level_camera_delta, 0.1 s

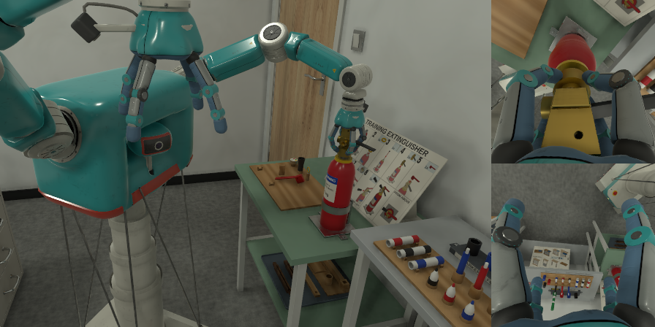R -92 145 454, 0 100 0, 39 0 92, 126, tips 0 -73 123, 72 0 123, 0 72 123, -72 0 123. L 318 404 1010, 3 100 3, 100 -4 7, 34, tips 0 23 122, 25 0 122, 0 -25 122, -23 0 122. Base. Camera 683, 2 42 91, 100 -4 0

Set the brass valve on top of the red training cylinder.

R501500500i500500500m500500500r500500500 L500503500501534502485t500479489i470496483m502529484r528496484 B500500500
